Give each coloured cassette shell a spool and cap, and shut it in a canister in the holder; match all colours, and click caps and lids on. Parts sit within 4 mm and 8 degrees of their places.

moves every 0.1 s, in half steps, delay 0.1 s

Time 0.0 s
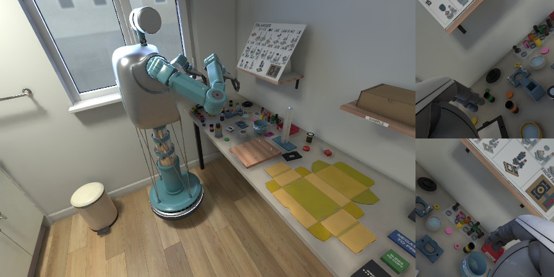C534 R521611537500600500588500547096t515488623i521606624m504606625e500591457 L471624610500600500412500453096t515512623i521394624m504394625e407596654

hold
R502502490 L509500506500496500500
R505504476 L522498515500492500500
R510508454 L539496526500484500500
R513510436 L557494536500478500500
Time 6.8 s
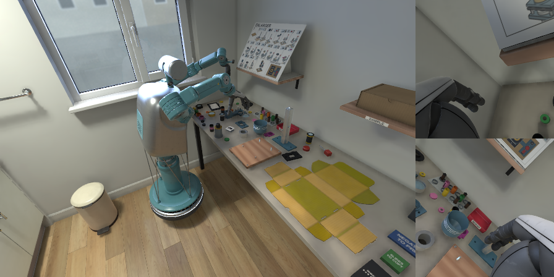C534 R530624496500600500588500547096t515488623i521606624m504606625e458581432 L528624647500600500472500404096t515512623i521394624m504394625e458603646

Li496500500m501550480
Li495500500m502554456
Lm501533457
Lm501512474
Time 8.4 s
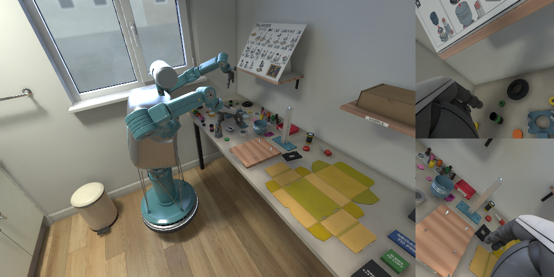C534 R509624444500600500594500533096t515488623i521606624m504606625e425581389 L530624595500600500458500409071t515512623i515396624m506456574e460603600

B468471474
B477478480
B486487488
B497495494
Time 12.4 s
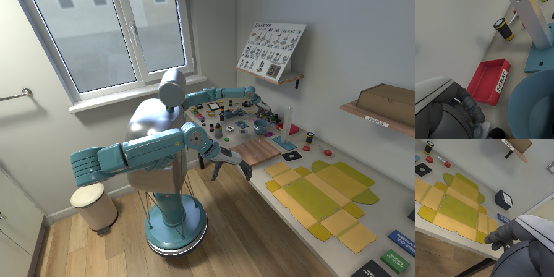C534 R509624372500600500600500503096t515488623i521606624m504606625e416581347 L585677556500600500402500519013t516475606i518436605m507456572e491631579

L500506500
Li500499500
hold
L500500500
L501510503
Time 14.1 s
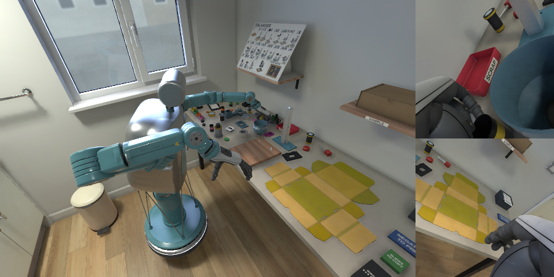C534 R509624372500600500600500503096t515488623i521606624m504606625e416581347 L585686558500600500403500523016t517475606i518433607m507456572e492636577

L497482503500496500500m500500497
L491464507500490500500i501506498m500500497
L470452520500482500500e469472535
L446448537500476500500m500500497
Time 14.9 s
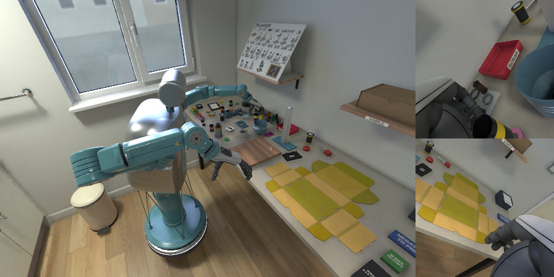C534 R509624372500600500600500503096t515488623i521606624m504606625e416582347 L568672570500600500400500495015t517475606i517433608m507456565e472628593

L408480562499466502500m500499498
L408482562499466502500
L406486563499466502500
L406488563501464503500
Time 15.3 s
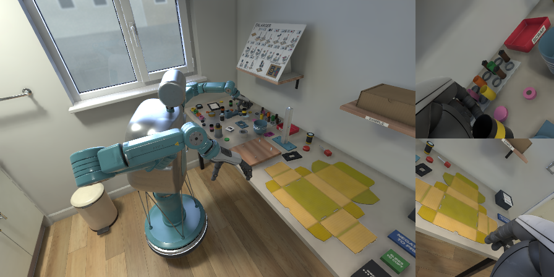C534 R509624372500600500600500503096t515488623i521606624m504606625e416582347 L548667583500600500405500470016t517475606i517433608m507455562e453624600

L406490563502464501500
L408490562500466500500
L407492564499466502500
L406494563499466502500e414486494
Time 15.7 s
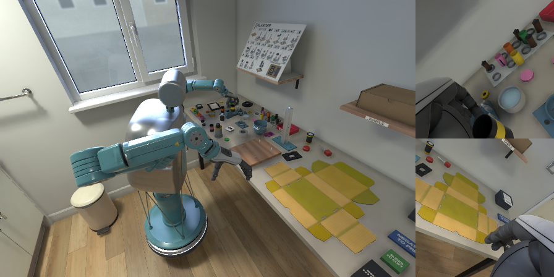C534 R509624372500600500600500503096t515488623i521606624m504606625e416582347 L530666595501600500414501449016t517475606i517433608m507455562e438620602

L406496563499466502500e416490488
L406498563500466500500e419486482
L406500563499466502500
L407498564500466500500
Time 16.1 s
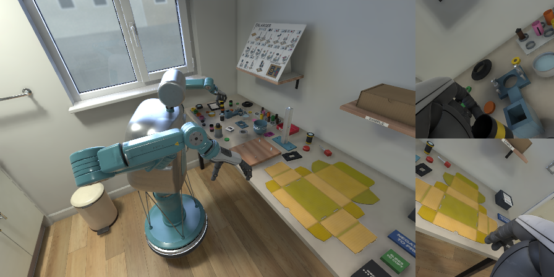C534 R509624372500600500600500503096t515488623i521606624m504606625e416581347 L510665609500600500430500429016t517475606i517433608m507455562e419617599

L408500562500466500500
L406504561501464503500
L406506563501464503500e445494471
L406506563500466500500e448496468
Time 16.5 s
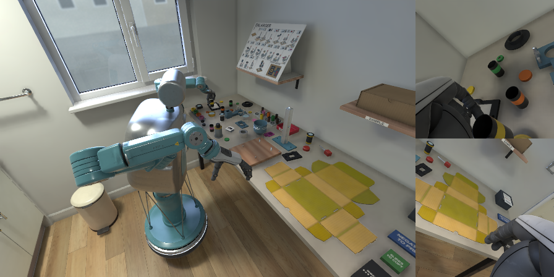C534 R509624372500600500600500503096t515488623i521606624m504606625e416581347 L490665622500600500450500413016t517475606i517433608m507455562e404613594

L406508563500466500500e454498471
L406512563499466502500
L407516564500466500500
L411520561502466501500
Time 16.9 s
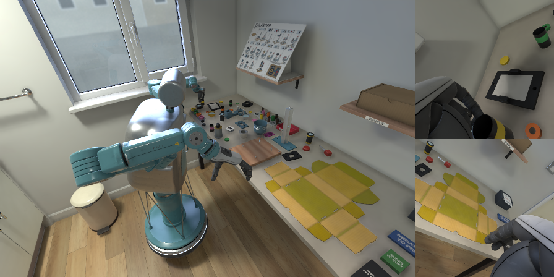C534 R509624372500600500600500503096t515488623i521606624m504606625e416581347 L470667636500600499474499404016t517475606i517433608m507455562e394613587

L420524554502468501500
L432530546500472500500e489508491
L453532531500480500500e496514499
L476528516501486503500
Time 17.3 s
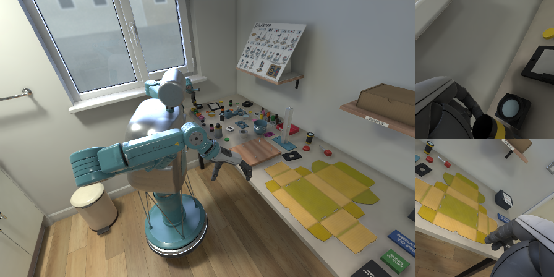C534 R509624372500600500600500503096t515488623i521606624m504606625e416582347 L452672648501600499497499400016t517475606i517433608m507455562e390613584

L491516505
hold
L500500500500500500500
L500500500
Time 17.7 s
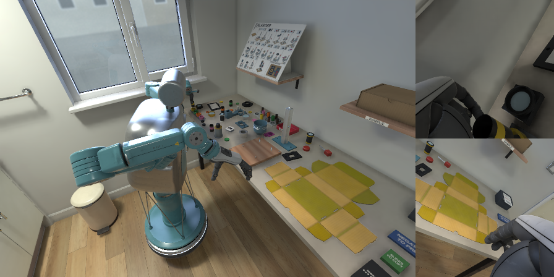C534 R509624372500600500600500503096t515488623i521606624m504606625e416581347 L449676650500600500503500400016t517475606i517433608m507455562e390614584

L500502500
L501512498
L499520497501500498500
L501524498
L500522500
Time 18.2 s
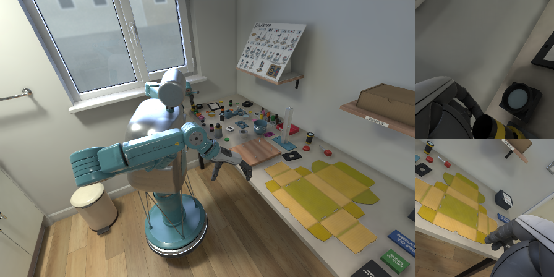C534 R509624372500600500600500503096t515488623i521606624m504606625e416581347 L449679650500600500503500400016t517475606i517433608m507455562e390615584

L500520500
L500520500
L500518500
L500514500
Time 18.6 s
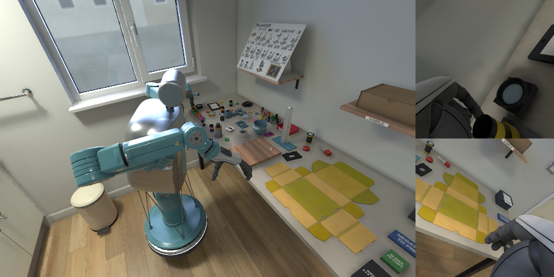C534 R509624372500600500600500503096t515488623i521606624m504606625e416581347 L449684650500600500503500400016t517475606i517433608m507455562e391616585

hold
L500502500
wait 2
L500502500t500497499i501505498
Lt500499500i500502500
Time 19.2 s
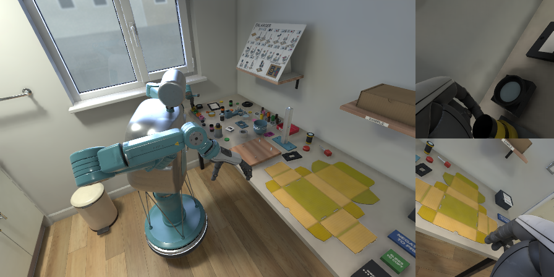C534 R509624372500600500600500503096t515488623i521606624m504606625e416581347 L449685650500600500503500400016t517475607i517433608m507455562e391616585

Lt500501500i500499500
Lt500502500i500499500
L500498500t500502500i500498500
L500496500t500503500i500498500
L500484500t499503500i499497500
L500472500499504502500t500502500m500501503
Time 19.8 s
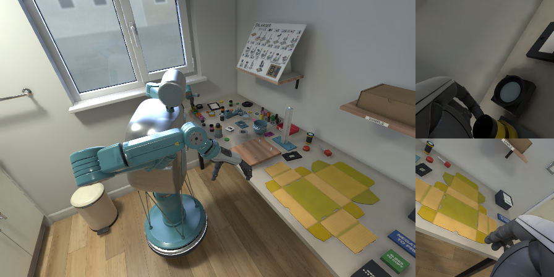C534 R509624372500600500600500503096t515488623i521606624m504606625e416581347 L449684650500600500503500400020t517478607i517430608m507455562e391616585

L503466497501510509500m500501506
L506466491500518517500t500497500i500503500m500501511e504486501
L510466485500522522500t500498499i500502499
L514464482501524524500t500496499i501504499m500500503
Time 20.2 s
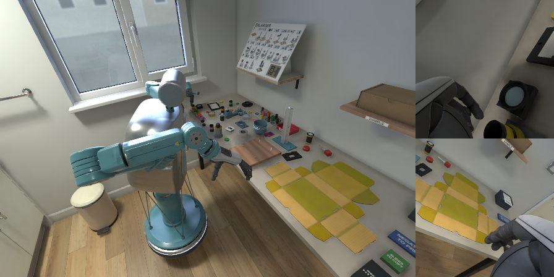C534 R509624372500600500600500503096t515488623i521606624m504606625e416581347 L450678649494600500496500400021t517479607i517429608m507456569e391613585

L515464480505526526500t500498500i500501500m500500502
L515466478506528524500t500499500i500502500m500500501
L516466476506526524500i500500501
L514468476506526524500i500502500
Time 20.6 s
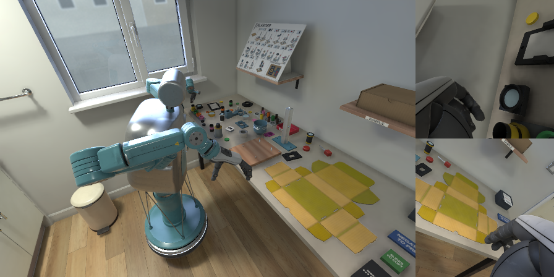C534 R509624372500600500600500503096t515488623i521606624m504606625e416581347 L452670645477597506477501403016t517475606i517432608m507457574e393608585

L515472478506524522500t500499500i500499500
L512478481506520517500
L508484486504514512500i500499500
L506488491503508508500
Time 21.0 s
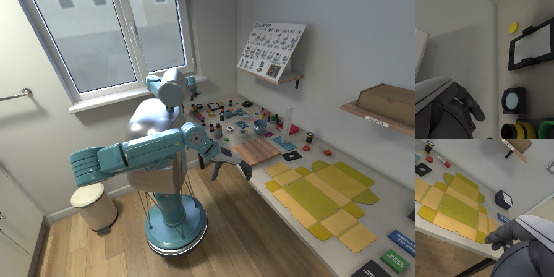C534 R509624372500600500600500503096t515488623i521606624m504606625e416581347 L454664640464592516460500408016t517475606i517432608m507457574e394604586

L502494494503504503500
hold
hold
hold
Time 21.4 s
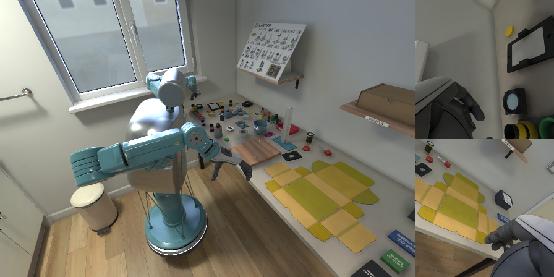C534 R509624372500600500600500503096t515488623i521606624m504606625e416581347 L455662639461590519457501410015t517474606i517431608m507457574e394603585

hold
hold
B503499493
B508498481
L503500499 B515496468
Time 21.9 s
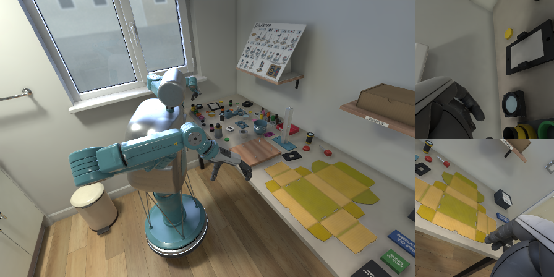C534 R508624371500600500600500502096t515488623i521606624m504606625e415581347 L458662638462590520455501411015t517474606i517431608m507457574e396603585

B521494457
B525492447
B528491438
B531490432
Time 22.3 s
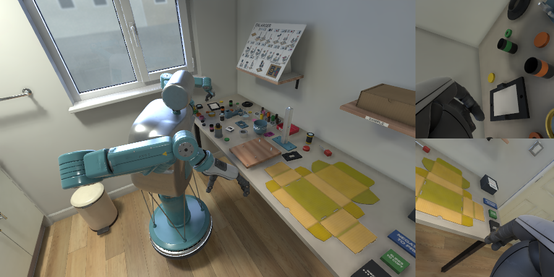C534 R503624354500600500599500488096t515488623i521606624m504606625e409581345 L492662627465590525443500418015t517474606i517431608m507457574e420603584

B533489428
B534489426
B533489427
B532489431
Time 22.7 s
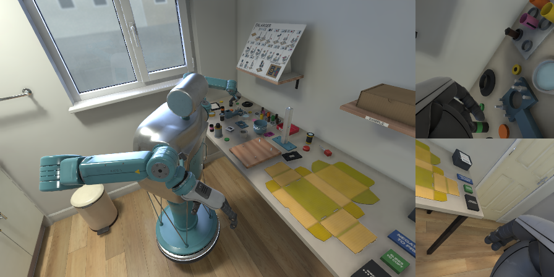C534 R491624331500600500594500466096t515488623i521606624m504606625e397581343 L542662599471590532426500433015t517474606i517431608m507457574e460603574

B529490437
B525492445
L499500502 B521494454
B516495466
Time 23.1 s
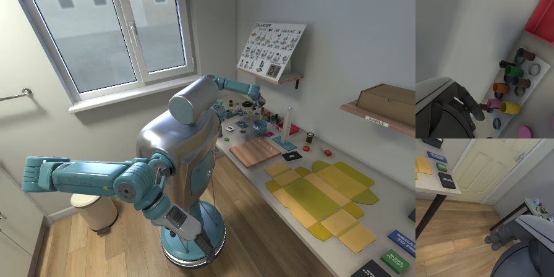C534 R477624314500600500586500449096t515488623i521606624m504606625e386581344 L577662568478590537415500448015t517474606i517431608m507456574e494603557

B510497478
B504499491
hold
hold
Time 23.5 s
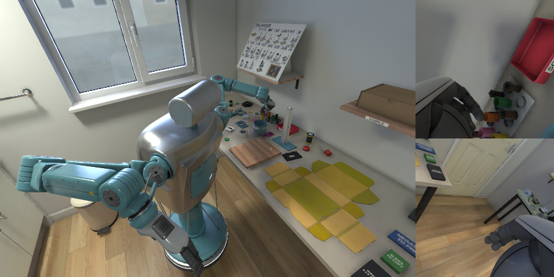C534 R472624310500600500583500444096t515488623i521606624m504606625e382581345 L586662557480590538412500453015t517474606i517431608m507456574e505603549

hold
hold
hold
L507498503500504500500
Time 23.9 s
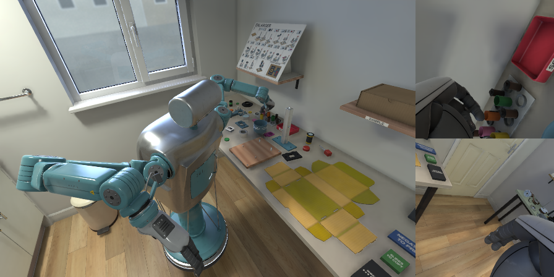C534 R472624310500600500583500444096t515488623i521606624m504606625e382581345 L586662558480590538412501453015t517474606i517431608m507457574e505603550

L517496507500510500500
L530506510500516500500
L543522515500522500500
L558536521503528499500
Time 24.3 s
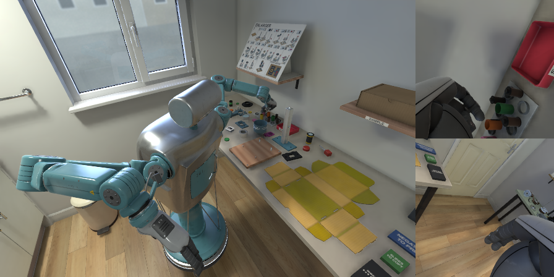C534 R472624310500600500583500444096t515488623i521606624m504606625e382581345 L592664560484590540407500463015t517474606i517431608m507456574e508604550

L568542525503532499500
L566542524500534500500
L559538524500532500500
L548532519500528500500
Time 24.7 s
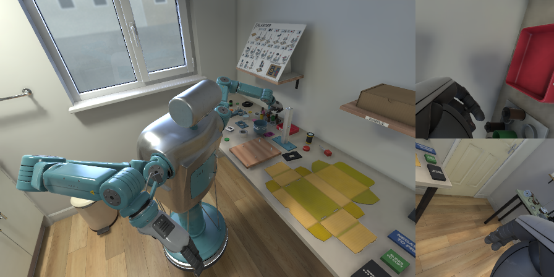C534 R472624310500600500583500444096t515488623i521606624m504606625e382581345 L605671564492590543402500482015t517474606i517431608m507456574e514607550

L535526514500524500500
L522524509500516500500
L513520505498510499500
L506512500
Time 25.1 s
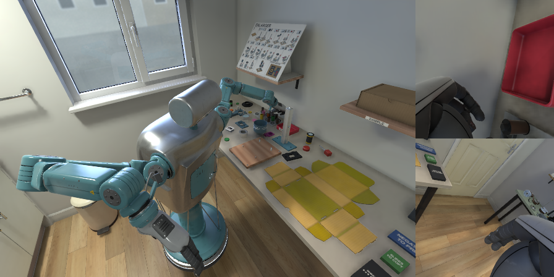C534 R472624310500600500583500444096t515488623i521606624m504606625e382581345 L612677567499590544400500497015t517474606i517431608m507456574e520609549

L502504501
hold
hold
L500508500
L499518502503500499500
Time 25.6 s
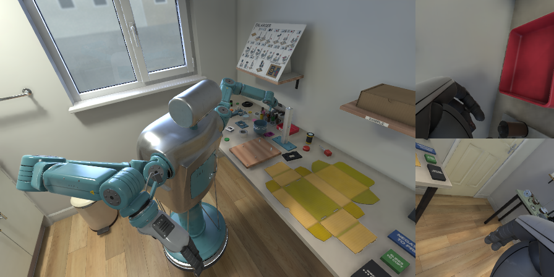C534 R472624310500600500583500444096t515488623i521606624m504606625e382581345 L612678567499590543400500499015t517474606i517431608m507456574e520609549

L501526503
L502528501t500498500i500503500e508516501
L500526500t501495500i501505500
L500518500i501505500
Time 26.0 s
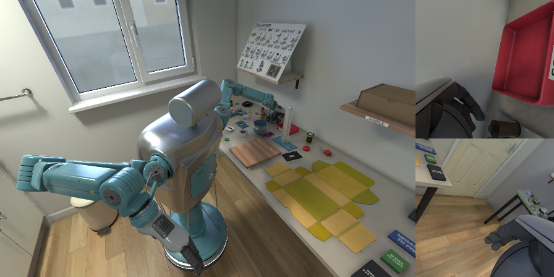C534 R472624310500600500583500444096t515488623i521606624m504606625e382581345 L612683568500590544400500499015t517474606i517432608m507456574e522611549

L500508500i501505500
Li500505500
Lt500502500i500501500
L500502500t500499499i500502498m500500498
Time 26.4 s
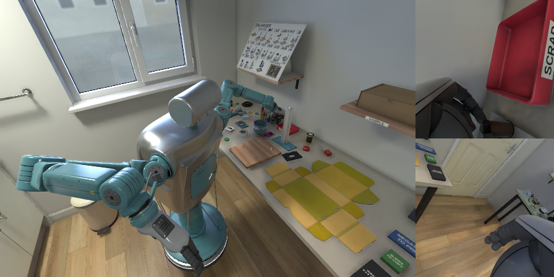C534 R472624310500600500583500444096t515488623i521606624m504606625e382581345 L612685568500590544400501499008t517470606i518438608m507456574e522612549

Lt501496498i501504497m500500497
Lm500500497
Lt501495498i501505498m500500497
Lm500500497
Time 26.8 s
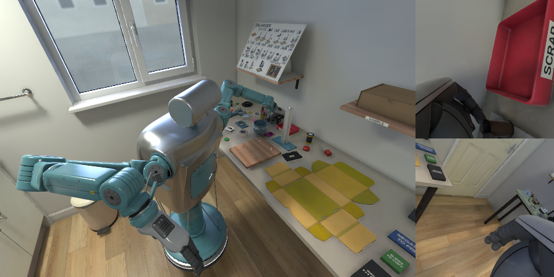C534 R472624310500600500583500444096t515488623i521606624m504606625e382581345 L612685568500590544400500499007t518470606i518438607m507456571e522612549

L500498500m500500497
L500486500i501506498m500500497
L499472502500502500500t500496498m500500497
L494460509499508497500
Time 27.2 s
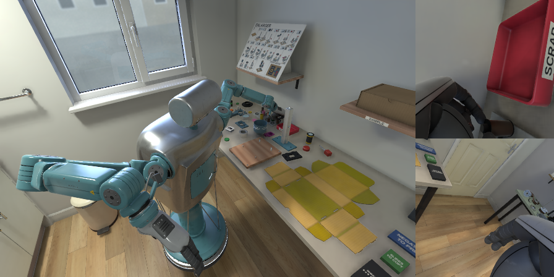C534 R472624310500600500583500444096t515488623i521606624m504606625e382581345 L612684568500590544400500499007t518469606i518438607m507456567e522612549

L491452516498516495500m500500497
L487452527500524494500
L482458538500528494500e461482501
L483468543499528493500m500499499e464502505
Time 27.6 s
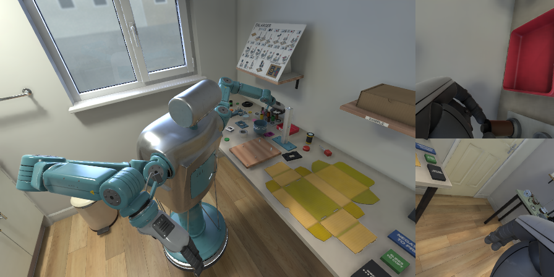C534 R472624310500600500583500444096t515488623i521606624m504606625e382581345 L610674572509590543401504512007t518469606i518438608m507456564e514606550

L486476540497528492500e467526508
L491490527498524499500e484532507
L497502514501518509500
L500506504504510512500
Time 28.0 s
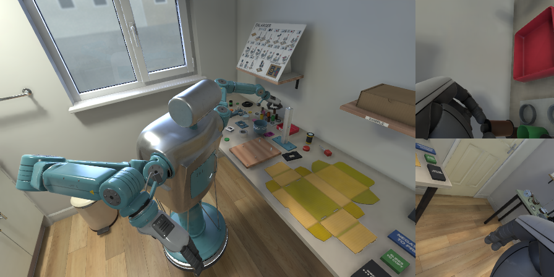C534 R472624310500600500583500444096t515488623i521606624m504606625e382581345 L608670579519590539404507528007t518469606i518438608m507455563e510611551

L501504503504504510500
L500504500
hold
L500500500
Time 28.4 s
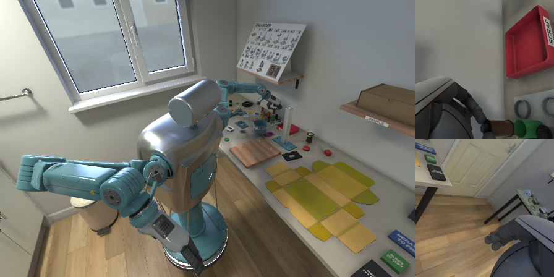C534 R472624310500600500583500444096t515488623i521606624m504606625e382581345 L608671579514590541406500533007t518469606i518438608m507455563e512611551

hold
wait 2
L499510497
L499520497
L498524499
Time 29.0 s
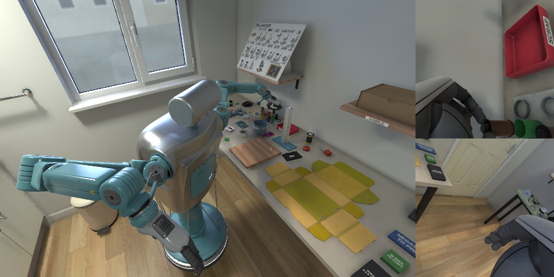C534 R472624310500600500583500444096t515488623i521606624m504606625e382581345 L608671579514590541406500533007t518469606i518438608m507455563e512611551

L500522500
L500522500
L500522500
L500524500
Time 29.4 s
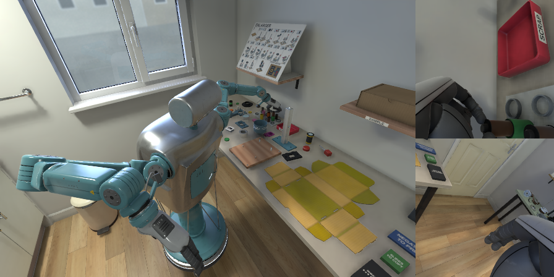C534 R472624310500600500583500444096t515488623i521606624m504606625e382581345 L608676579514590541406500533007t518469606i518438608m507455563e513613551

L501524498
L500522500
L500516500
hold
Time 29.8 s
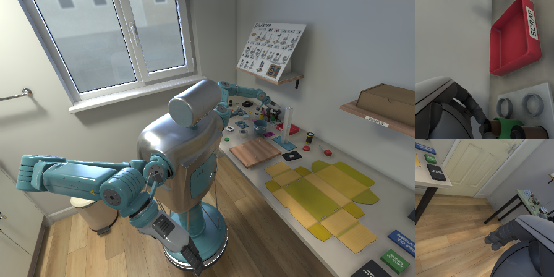C534 R472624310500600500583500444096t515488623i521606624m504606625e382581345 L608681579514590541406500533007t518469606i518438608m507455563e514614551

hold
L500500500
hold
hold
hold
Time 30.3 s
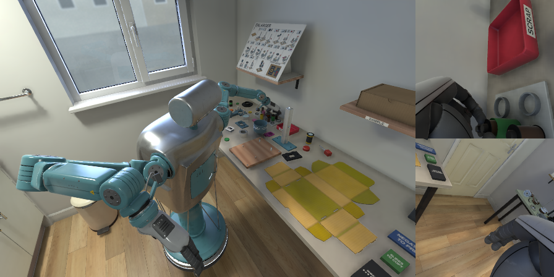C534 R472624310500600500583500444096t515488623i521606624m504606625e382581345 L608682579514590541406500533007t518469606i518438608m507455563e514615551

L500502500t499498499i500503499
Lt501500500i500501500
Lt500501500i500499500
Lt500502500i500498500
L500498500t500503501i500497500
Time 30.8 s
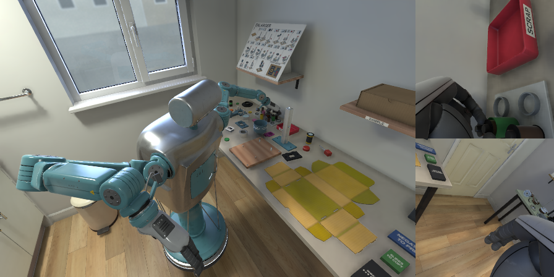C534 R472624310500600500583500444096t515488623i521606624m504606625e382581345 L608683579514590541406500533008t518469607i518438608m507455563e514615551

L500494500t500503500i500497500
L500484500i500497500m500501504
L502474501m500500506
L507472505502506501500t499501500m500500506
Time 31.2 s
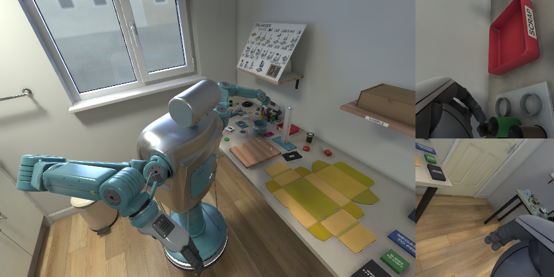C534 R472624310500600500583500444096t515488623i521606624m504606625e382581345 L608680579514590541406500533013t518473606i518434608m507456565e514614551

L514478508500514500500t499502500i499498500m500500506
L522492511500520500500m499501505
L527504513500520500500t500501500
L526508510500516500500m500500502
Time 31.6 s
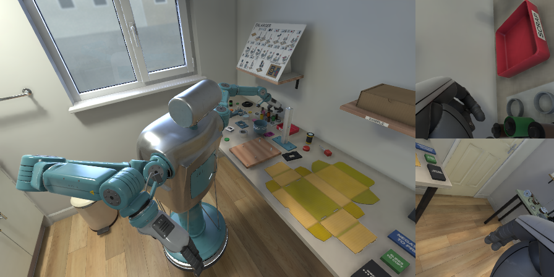C534 R472624310500600500583500444096t515488623i521606624m504606625e382581345 L611677581518590540409500541015t517474606i517432608m506456572e516618551

L519508507500510500500
hold
L502502501500502500500
hold
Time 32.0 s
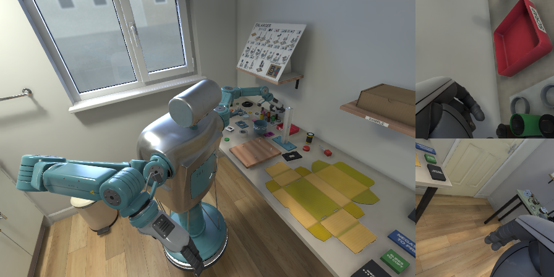C534 R472624310500600500583500444096t515488623i521606624m504606625e382581345 L615678582521590538413500548016t517475606i517431608m506456574e521622550

hold
L502502505503500499500
L503506508
L503512508
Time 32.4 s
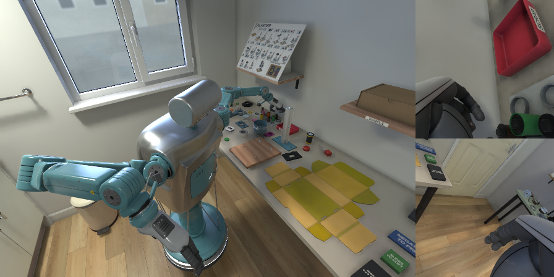C534 R472624310500600500583500444096t515488623i521606624m504606625e382581345 L615679583521590538413500549016t517475606i517431608m506456574e521623550

L503518503
L501522503
L501524503t500497500i500503500
L500522500t501495500i501505500
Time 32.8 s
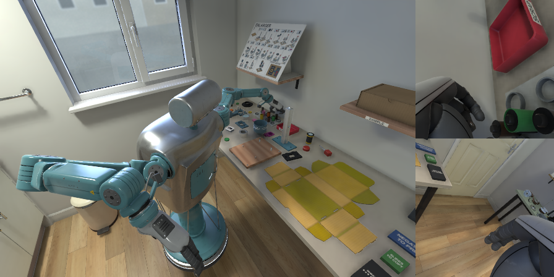C534 R472624310500600500583500444096t515488623i521606624m504606625e382581345 L616682583522590539413500549016t517475606i517431608m506456574e522624550

L501516498t500495500i501505500
L500508500i501505500
Li501505500
Lt500503499i500501499
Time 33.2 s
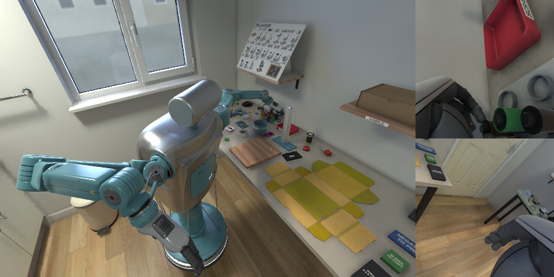C534 R472624310500600500583500444096t515488623i521606624m504606625e382581345 L616685584522590539413500549008t517470607i518436608m506456574e523626550

Lt500500499i500502498m500500499
Lt500497498i500504497m500500497
Lt501495498
Lt501495499i501505499m500500497
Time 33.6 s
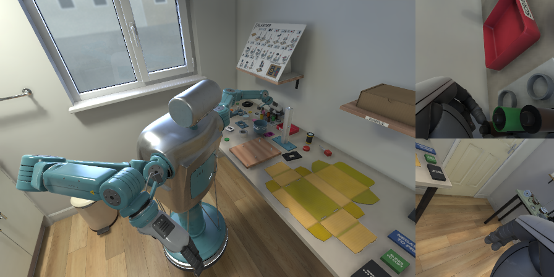C534 R472624310500600500583500444096t515488623i521606624m504606625e382581345 L616685584521590539413500549008t517471606i518438607m507456573e523626550

Lm500500497
L500498500i501506498m500500497
L500484500m500500497
L497468501499498497500t500496498m500500497
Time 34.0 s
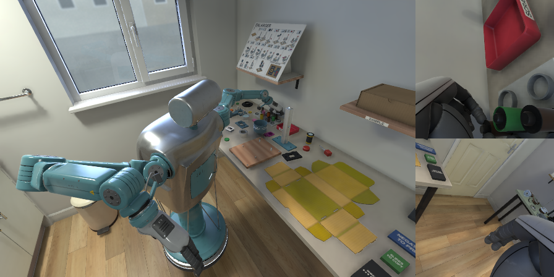C534 R472624310500600500583500444096t515488623i521606624m504606625e382581345 L616685584521590539413500549007t518470606i518438608m507456569e523626550

L487456512498492495500
L472450526496484494500m500500497
L458448535495480491500
L450454538497480492500
